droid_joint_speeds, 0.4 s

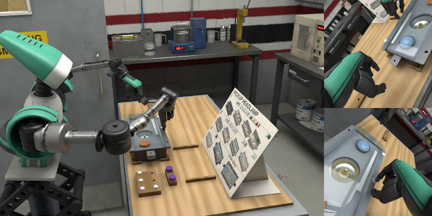R joints 99 22 -82 74 110 -67 -39, 554 42 104, 1 1 -100, 4 100 1, 10, tips 15 28 124, 15 63 125, 6 43 74, -10 40 66, -21 39 59. L joints 76 94 -53 122 99 -63 0, 448 318 137, 1 0 -100, -87 49 -1, 22, tips 15 -21 124, 15 -73 125, 6 -43 74, -10 -40 66, -21 -39 59. Torso joints 208. Base. Camera 348 -1269 773, 14 91 -40, 99 -17 -3

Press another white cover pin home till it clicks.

[0.12, 0.37, 0.10, 0.33, 0.10, -0.18, 0.05, 0.86, 0.000, 0.000, 0.000, 0.000, -0.001, -0.003, 0.000, 0.000, 0.000, 0.000, 0.000, 0.000, 0.000, 0.000, 0.000, 0.00, 0.01, 0.00, 0.02, 0.00, 0.00, 0.01, 0.77, 0.000, 0.000, 0.000, 0.000, 0.000, 0.000, 0.000, 0.000, 0.000, 0.000, 0.000, 0.000, 0.000, 0.000, 0.000, 0.001, 0.000, 0.000, 0.000]
